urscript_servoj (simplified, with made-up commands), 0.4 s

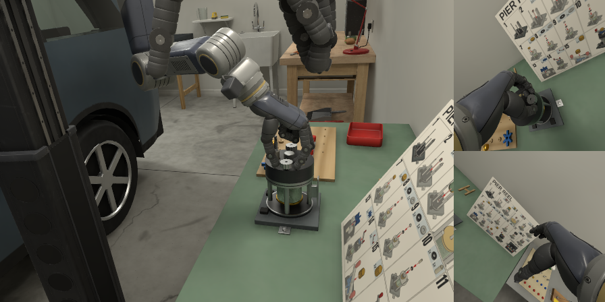R joints 92 49 -53 121 60 -100 1, 369 -392 1248, 0 0 -100, 100 0 0, 96, tips 15 -12 123, 21 106 124, 4 106 125, -13 107 122, -28 104 102. L joints -41 14 -7 83 -25 -72 48, 433 -66 993, -1 0 -100, -100 4 1, 25, tips 14 -26 124, 24 -66 125, 6 -65 125, -10 -43 56, -22 -42 51. Torso joints 817. Base. Camera 389 -649 1288, -11 90 -42, 99 8 -8
right: servoj([1.6133, 0.8550, -0.9225, 2.1040, 1.0542, -1.7391, 0.0140])
right: rq_move(0)
right: set_thumb([0.015, -0.012, 0.123])
right: set_index([0.021, 0.106, 0.124])
right: set_middle([0.004, 0.106, 0.125])
right: set_ring([-0.013, 0.107, 0.122])
right: set_little([-0.028, 0.104, 0.102])
left: servoj([-0.7211, 0.2529, -0.1165, 1.4531, -0.4329, -1.2585, 0.8368])
left: rq_move(190)
left: set_thumb([0.014, -0.026, 0.124])
left: set_index([0.024, -0.066, 0.125])
left: set_middle([0.006, -0.065, 0.125])
left: set_ring([-0.010, -0.043, 0.056])
left: set_little([-0.022, -0.042, 0.051])
set_torso([0.817])
set_base([0.000, 0.000, 0.0000])

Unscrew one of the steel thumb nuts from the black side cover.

right: servoj([1.6114, 0.8574, -0.9215, 2.1017, 1.0546, -1.7390, 0.0144])
left: servoj([-0.2807, 0.2286, -0.3429, 1.4929, 0.2216, -1.0811, -0.2415])
left: rq_move(181)
left: set_thumb([0.014, -0.025, 0.125])
left: set_index([0.024, -0.067, 0.125])
left: set_middle([0.006, -0.068, 0.125])
left: set_ring([-0.010, -0.041, 0.060])
left: set_little([-0.022, -0.041, 0.055])
